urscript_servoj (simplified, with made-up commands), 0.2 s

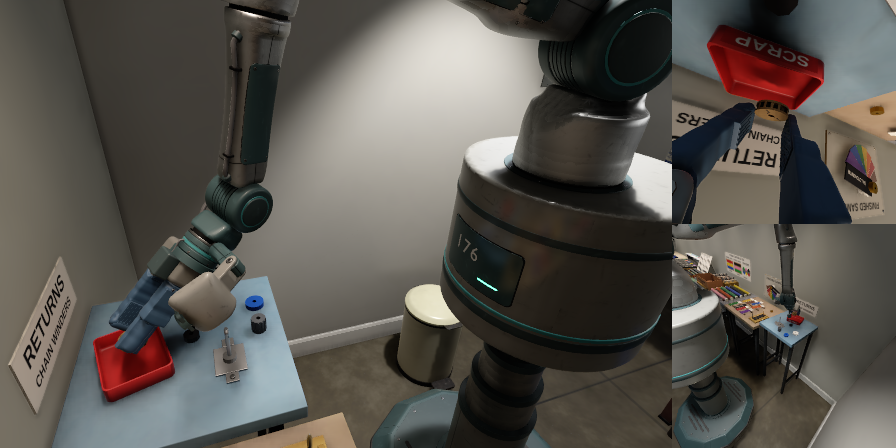R joints 20 65 105 -45 -42 14, 674 -106 76, 72 24 -65, -26 96 6, 37. Torso joints 247. Base. Camera 580 373 496, -36 -80 -49, -92 40 3
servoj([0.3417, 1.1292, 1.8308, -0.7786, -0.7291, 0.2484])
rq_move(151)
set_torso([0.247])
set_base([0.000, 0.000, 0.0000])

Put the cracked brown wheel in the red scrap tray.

servoj([0.3633, 1.1798, 1.7109, -0.9548, -0.7000, 0.3521])
rq_move(173)
set_base([0.000, 0.000, -0.0001])
